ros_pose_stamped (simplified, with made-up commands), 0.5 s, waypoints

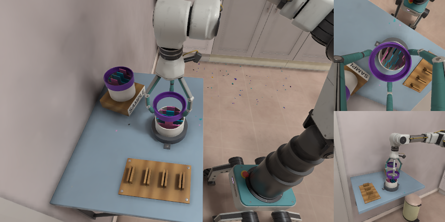R 527 -88 129, 0 -1 -100, 13 99 -1, 106, tips 0 -58 199, 52 31 200, -52 31 200. Base. Camera 541 330 623, -1 -62 -79, -100 0 1
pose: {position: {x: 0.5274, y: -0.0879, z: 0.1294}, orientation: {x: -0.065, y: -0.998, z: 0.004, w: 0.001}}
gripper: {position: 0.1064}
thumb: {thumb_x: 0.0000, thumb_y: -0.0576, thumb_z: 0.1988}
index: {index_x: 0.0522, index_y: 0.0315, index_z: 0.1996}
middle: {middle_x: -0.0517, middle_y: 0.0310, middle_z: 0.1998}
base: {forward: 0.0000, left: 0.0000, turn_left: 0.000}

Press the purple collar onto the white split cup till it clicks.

pose: {position: {x: 0.5255, y: -0.0755, z: 0.1113}, orientation: {x: -0.066, y: -0.998, z: 0.001, w: 0.001}}
gripper: {position: 0.0919}
thumb: {thumb_x: 0.0000, thumb_y: -0.0294, thumb_z: 0.1961}
index: {index_x: 0.0135, index_y: 0.0075, index_z: 0.1936}
middle: {middle_x: -0.0147, middle_y: 0.0077, middle_z: 0.1938}
base: {forward: 0.0000, left: -0.0001, turn_left: 0.000}
